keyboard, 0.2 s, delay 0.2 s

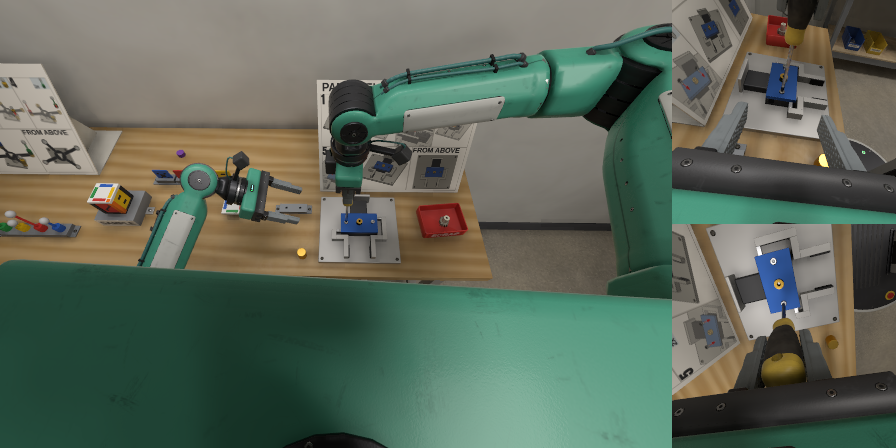R 27 485 327, 1 100 1, -7 1 -100, 33. L -99 547 330, 90 44 -1, -1 1 -100, 74. Base. Head 4 63. Camera 678, 0 89 45, 100 0 0

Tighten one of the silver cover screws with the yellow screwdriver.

R> r8 x32
